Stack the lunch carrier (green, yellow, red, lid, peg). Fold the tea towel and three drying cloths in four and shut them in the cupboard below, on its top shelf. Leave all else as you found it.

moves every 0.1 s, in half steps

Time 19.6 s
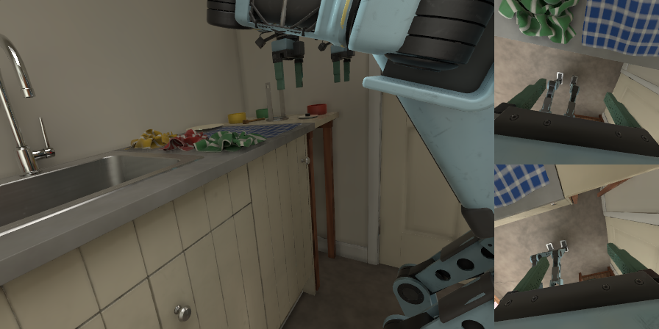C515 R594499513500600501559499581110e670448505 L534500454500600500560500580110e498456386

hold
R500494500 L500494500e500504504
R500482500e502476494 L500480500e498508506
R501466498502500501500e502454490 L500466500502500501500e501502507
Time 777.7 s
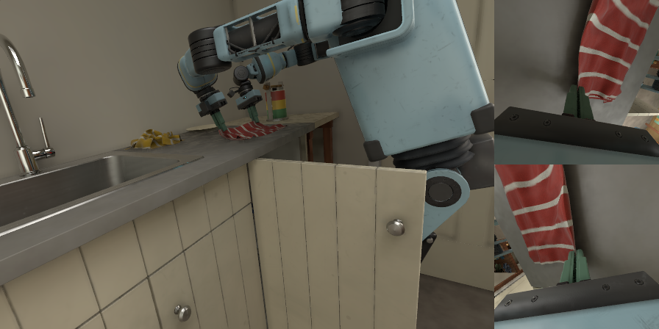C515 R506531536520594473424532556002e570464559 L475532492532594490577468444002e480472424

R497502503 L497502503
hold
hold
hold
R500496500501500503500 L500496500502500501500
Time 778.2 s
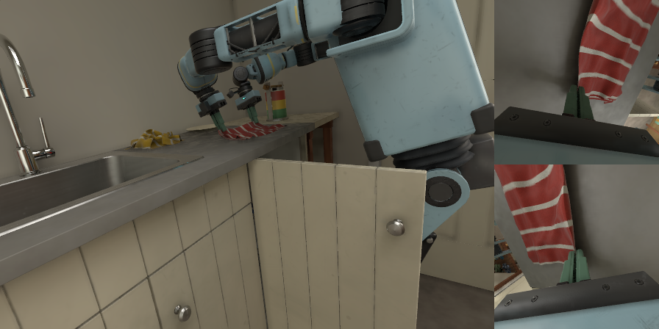C515 R506531536520594473424532556002e570464558 L474532493532594490577469445002e480472425

R500490500 L500492500
R501480498503500503500 L500480500502500505500
R501470498506500507500 L501470498505500509500
R501462498507498509500 L501462498507500509500
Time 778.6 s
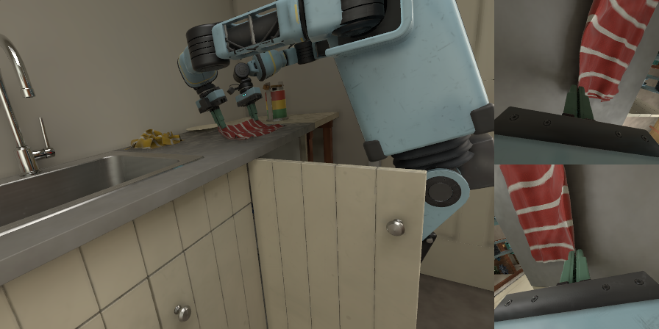C515 R506527536516596476422528557002e572461560 L474528493528596493578473444002e479469422

R501460498507498509500 L503460499508500508500
R500458500507500509500 L500458500507500509500
R499456502508500512500e518466510 L498456499508500512500e490466478
R497454501510500513500e518462508 L498454499510500513500
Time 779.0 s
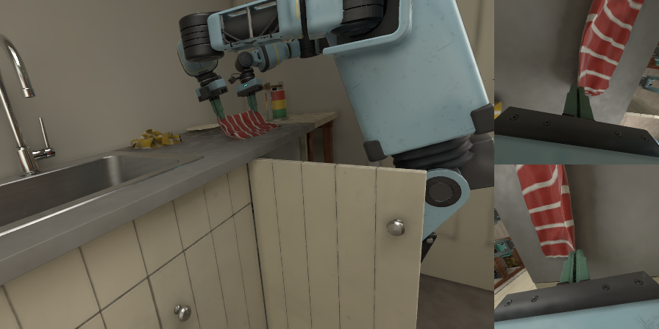C515 R506518536509598482420518558002e576455562 L474519493520598498580482443002e476464417

R495450502511500515500 L497450501511500515500
R493448501512500518500 L495448502513500516500
R492448503514500519500 L492446503514500517500
R490448504514500519500 L490448504514500519500
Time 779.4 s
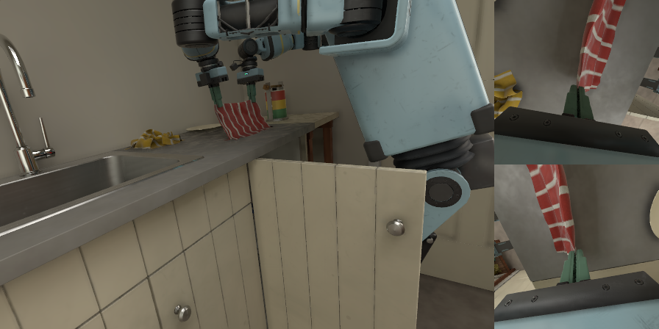C515 R504507536496599491419502559002e580448564 L473508493508599508581498442002e475457412

R486448507514500519500 L486450507513500521500
R479452513516500520500e513470499 L481452514515500522500
R475458518517500522500e512468497 L475456518517500522500
R472462519517500522500e510476498 L472462519517500522500
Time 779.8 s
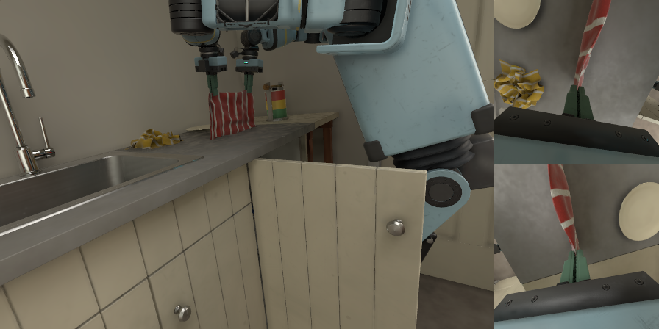C515 R501498538483598500420486558002e583441564 L470498495494598517580515442002e475451408

R473466517514500519500 L473468517516500520500
R482484512510500513500 L483484510510500513500
R488484508507500509500 L490484509506500507500
L497494503
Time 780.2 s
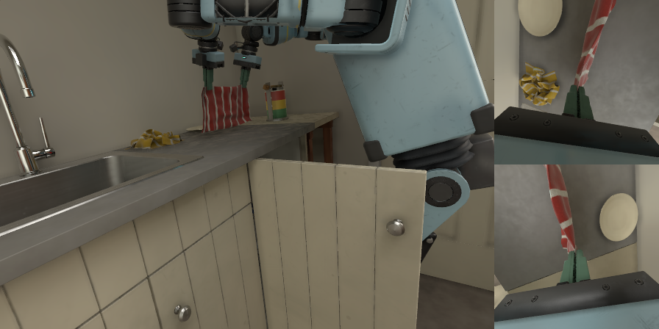C515 R496491541470595510423470556002e584439564 L465492498482595526578530444002e474449407

hold
hold
hold
hold
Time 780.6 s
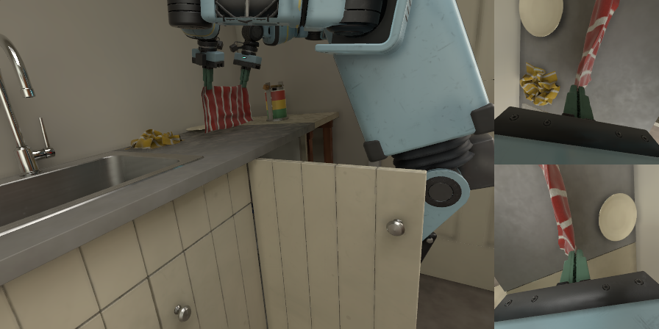C515 R496491541470595510423469556002e585439564 L465492498482595526578530444002e474449407

R500500500
hold
hold
hold
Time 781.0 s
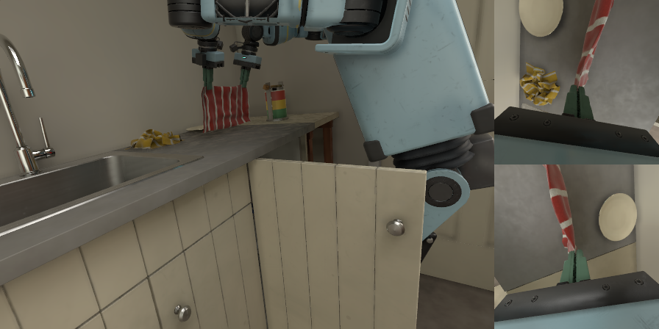C515 R496491542470595510423470556002e585439564 L465492498482595526578530444002e475449407

hold
hold
hold
hold
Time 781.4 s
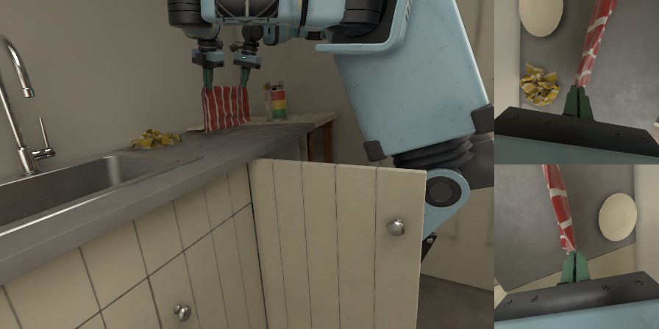C515 R496491541470595510423470556002e584439564 L465492498482595526578530444002e474449407

R506500496498500499500 L505500498
R513498490497500497500 L513500490498500499500
R528496479496500494500 L527498477496500494500e498492488
R543494466493500491500 L543496466491500490500e499488482
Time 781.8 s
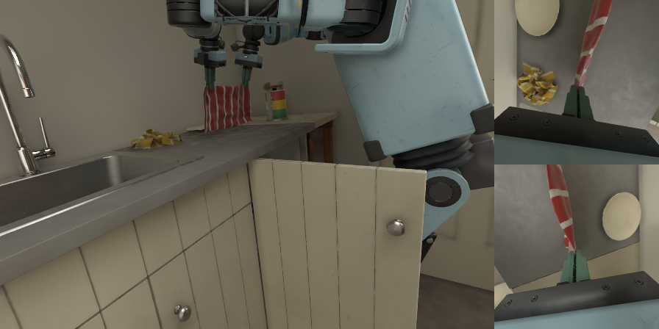C515 R499491539472596508422473556002e586439564 L468492496484596525578528444002e474449405

R553494457490500487500 L554494460490500487500e498490480
R558494455489500485500 L560494456489500485500e497494481
R561494454487500484500 L562494452489500485500e497496481
R562494452487500484500 L562494452489500485500e498494480
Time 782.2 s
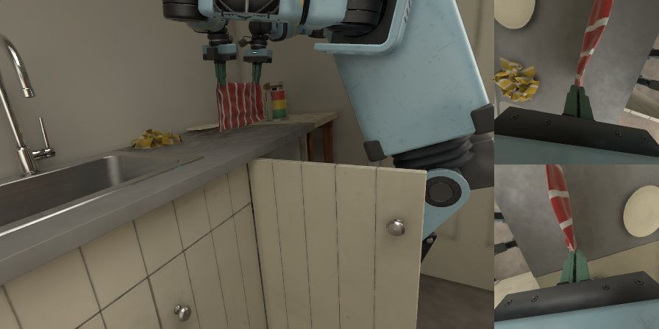C515 R512490530482598501420485558002e589437565 L481491487494598518580516443002e474447401

R562494452489500485500 L561496454489500485500
R559494453489500485500 L560496456489500485500
R556496456490500487500e514494504 L557498457488500486500
R552500459490500487500e514492504 L552500459490502487500
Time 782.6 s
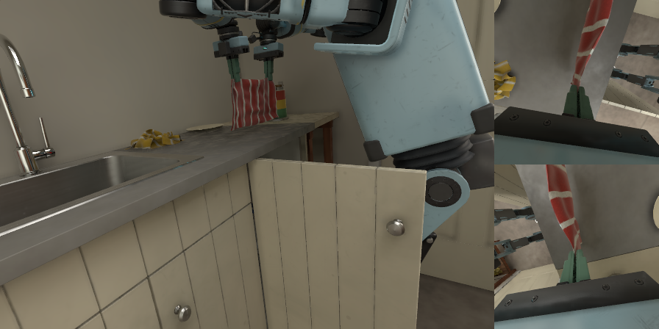C515 R525489520492599493419498559002e593436566 L494490477504599510581502442002e473446397

R551500461492500488500 L551502461492502488500
R551502461492500488500 L551502461492500488500
R550500460491500490500 L550500460491500490500e500496485
R550502460491500490500 L551502461491500490500e500494485
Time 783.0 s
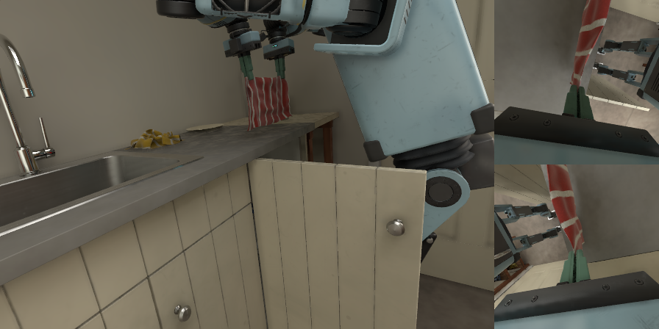C515 R536489511501599487419508559002e595435567 L505490468512599504581492442002e473447393

R550502460491500490500 L551502463492500488500
R550504460492500488500 L549504462492500488500
R546502463492500488500 L546502463493500491500
R543502466493500491500e506496502 L543504466493500491500
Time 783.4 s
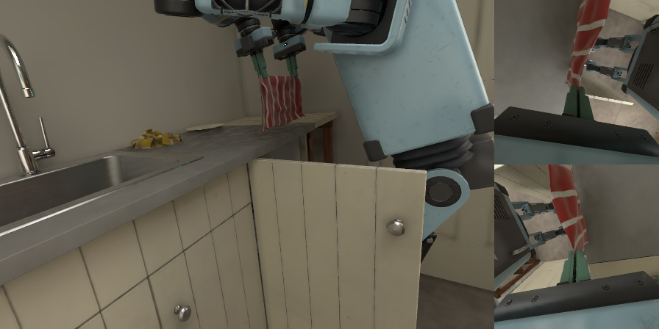C515 R547490503509598482420518558002e596436568 L516490460520598499580483442002e473447391

R535506474494500493500e506498502 L535508474493500491500
R526508481494500493500e503502503 L526508481494500493500
R520510484 L519512486495500496500
R516510487497500497500 L515510489497500497500
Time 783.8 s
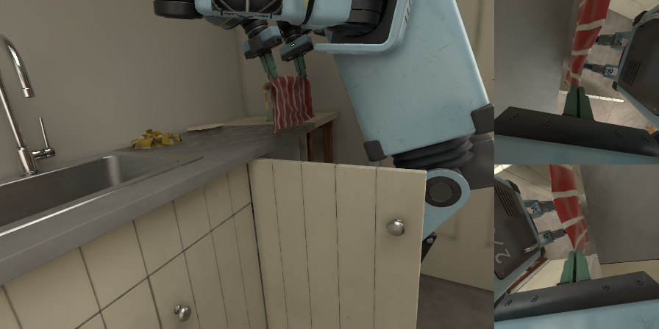C515 R553491498513597478421523557002e597436568 L522492455525597495579477443002e472449390

R513512490497500497500 L514514488498500495500
R512516492495500496500 L511516489498500495500
R507524494497500497500 L507524494497500497500
R503530497499500497500 L505530498497500497500
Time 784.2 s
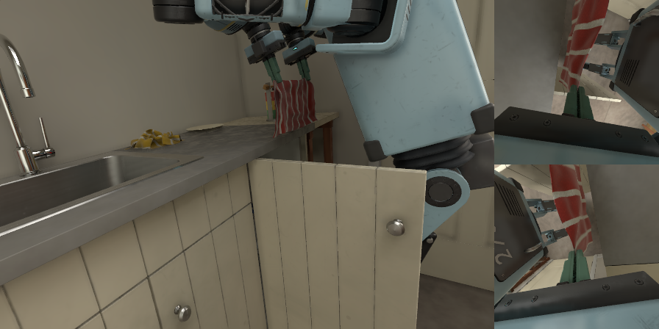C515 R556495496515596476422527557002e596438569 L524496453528596493578473444002e472451389

R503534499497500497500 L503534499
R503536499497500497500 L500536500499500497500e498514499
R501536498 L500536500497500497500
R500534500499500497500e493512501 L499534502
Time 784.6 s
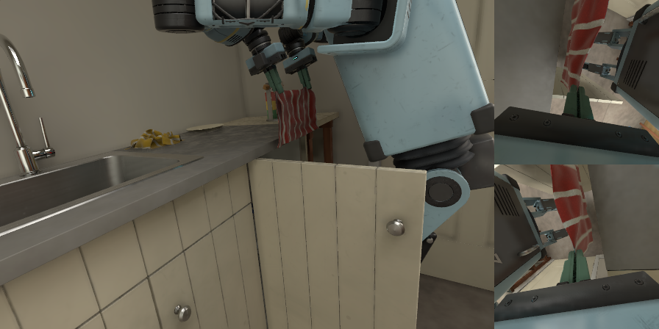C515 R556503496517595475423529556002e594443569 L525504453530595491578470444002e471455390

R500520500 L499520502
L500506500
hold
hold
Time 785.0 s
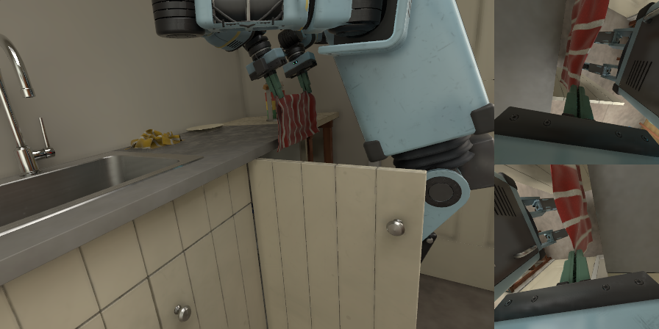C515 R556505496518595474423530556002e594443569 L525507453530595491578470444002e471457390

hold
R498514504499500497500 L497514503499500497500
R495528507 L493528506497500497500
R486530512497500497500 L487530510497500497500
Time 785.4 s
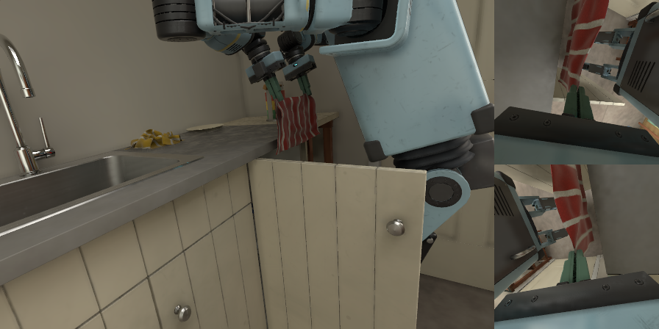C515 R556507496519595474423531556002e593445570 L524509453531595491577469444002e471459390

R478524517497500497500 L480522516497500497500
R474520519497500497500 L474518519
R474518521497500497500 L471518522497500497500
R471518522 L471518522497500497500
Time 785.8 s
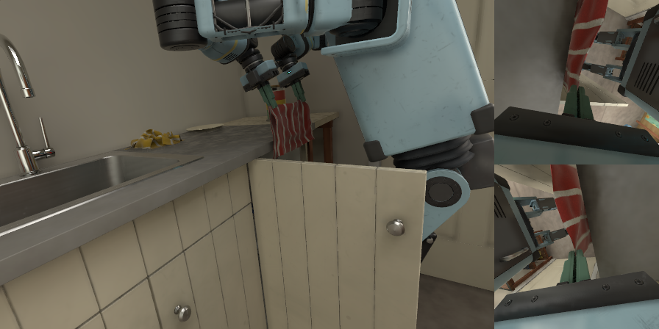C515 R550513501522593472424535555002e592450570 L519514458534593489576466445002e471462392

R471518522499500497500e490508498 L471518522497500497500
R470516524497500497500e487506495 L470516524499500497500
R470516524 L470516524499500497500
R469518526499500497500 L467516525
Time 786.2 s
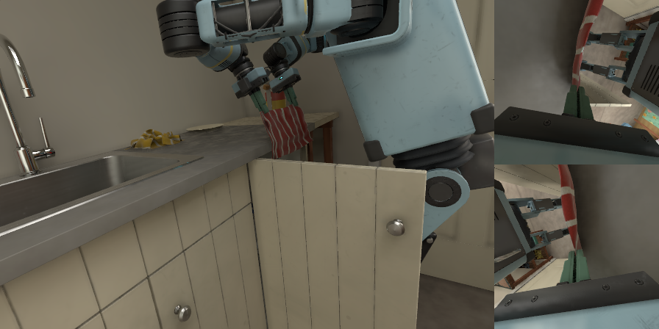C515 R544517506524592470425537554002e589452569 L512518463536592487575463446002e471465395

R467518527 L467516527
R464516528 L464516528500500500500
R464516528 L464516528e502502520
R464516528 L465516526e504502521
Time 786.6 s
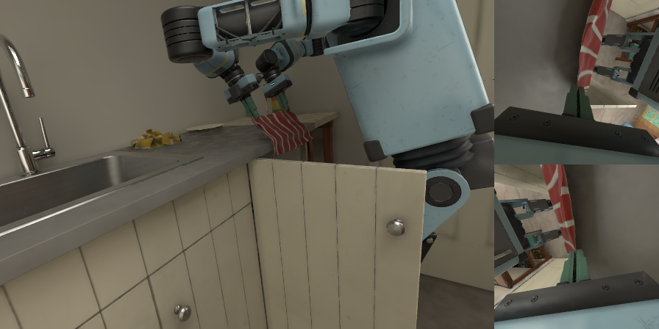C515 R537520511525592470425538554002e586455568 L506521468537592487575462446002e472467400

R464516528 L464514528e504504521
R464516528 L464516528e505506524
R466518529 L464518528
R464514528501500503500 L464514528
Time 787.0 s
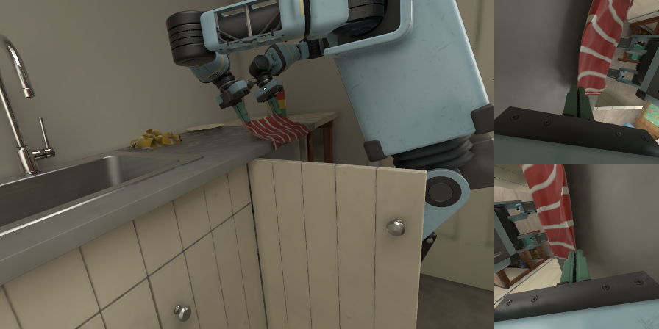C515 R528524518525592470425538554002e582458567 L497525475537592487575462446002e473468405

R464516528 L464514528
R464516528503500503500e481504490 L464514528503500503500
R464514528505500504500 L464514528504500506500
R466512529504500506500 L465514526504500506500
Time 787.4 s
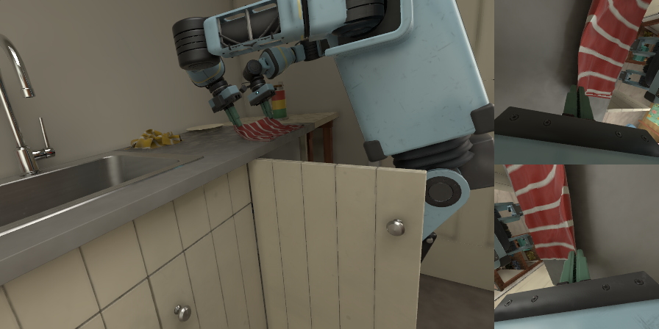C515 R520527524523593471424536555002e578459564 L489528481535593488576464445002e474470411

R466514529504500506500 L464512528504500506500
R464514528504500506500 L464512528504500506500
R465512526504500506500 L466512529504500506500e509498525
R467512525505500504500 L467512525505500504500e509498524
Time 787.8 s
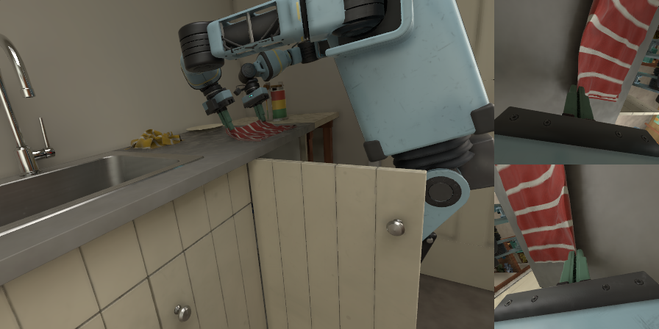C515 R512530530519595474423531556002e575461562 L481531487531595490577469444002e476470416

R473510523505500504500 L471510522505500504500
R480506516 L480508516
R490506509501500503500 L491504507501500503500
L497500503
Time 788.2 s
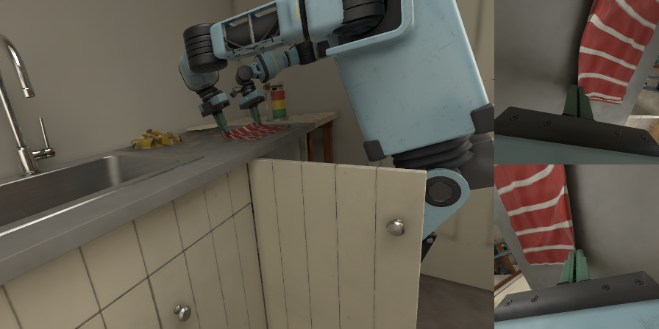C515 R508532534517595476422528556002e573463560 L477533490529595492578472444002e478471420

hold
L500500500
hold
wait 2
R497502501 L497502501
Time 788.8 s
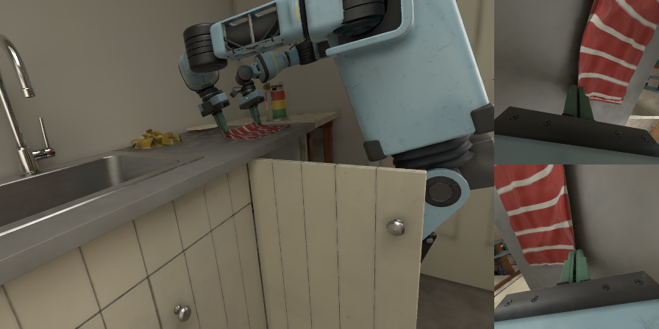C515 R508532534517596476422528556002e573463561 L477533490529595492578472444002e478471420

R497504503502500501500 L497506503501500503500
R497508503501500503500 L497508503
R497508503503500503500 L497508503503500503500
R497508503503500503510 L496508505503500503510
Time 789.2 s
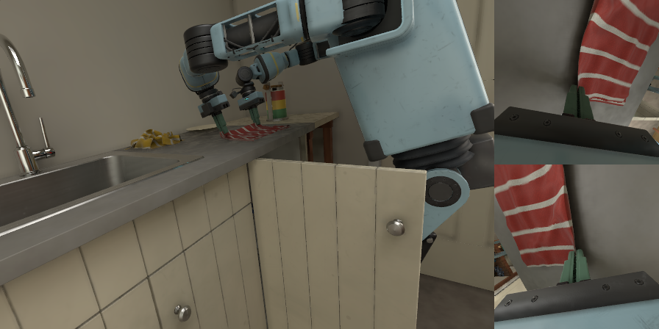C515 R507533534515596477422526557002e573463560 L476534491527596494578474443002e478471420

R495504502503500503506 L497506503501500503506
R497504503501500503507 L497502503501500503509
R497502503501500503500 L497500503
R497500503501500503509 L497500503504500502507
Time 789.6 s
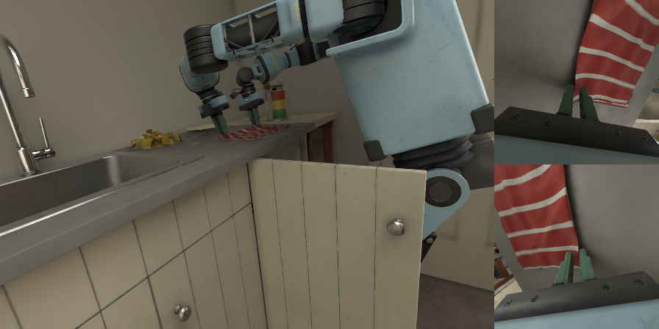C515 R506534535513597478421523557013e573463561 L475535492525597494579476443013e478471420

L497500501
R497498501502500501507 L497498501501500503507
R497498503 L497498503501500503500
R494498504503500503500 L494498504501500503500
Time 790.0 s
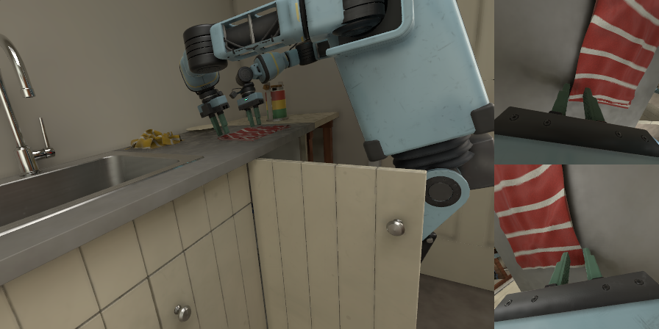C515 R506533535512597479421522557026e573463560 L474534492524597496579478443026e478471419

R491496507504500506500e500488500 L491496505503500503500
R490494509504500506504 L490492509504500506504
R490490509504500506500 L489490511506500507500
R490486509506500507505 L490486509506500507505
